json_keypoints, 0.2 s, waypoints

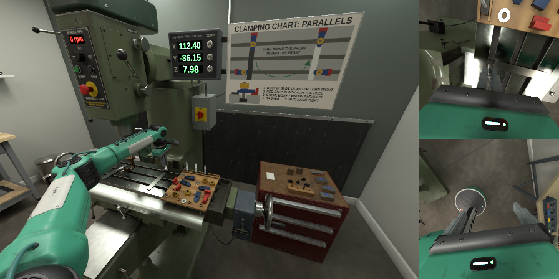R 393 -423 380, 0 0 -100, 0 -100 0, 110. L 635 671 61, 11 3 -99, -96 -24 -11, 8. Base. Head 32 24. Camera 133 50 552, 77 48 -41, 53 -85 0
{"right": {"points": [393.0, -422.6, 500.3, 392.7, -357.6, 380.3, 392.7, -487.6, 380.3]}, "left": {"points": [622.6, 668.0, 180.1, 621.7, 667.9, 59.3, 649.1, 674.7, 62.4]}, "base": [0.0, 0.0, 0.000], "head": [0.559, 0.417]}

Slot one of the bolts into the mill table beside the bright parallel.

{"right": {"points": [392.6, -422.7, 500.4, 392.4, -357.6, 380.4, 392.5, -487.6, 380.3]}, "left": {"points": [622.4, 667.8, 176.1, 625.6, 668.7, 55.7, 644.9, 673.5, 57.9]}, "base": [0.1, -0.1, 0.000]}
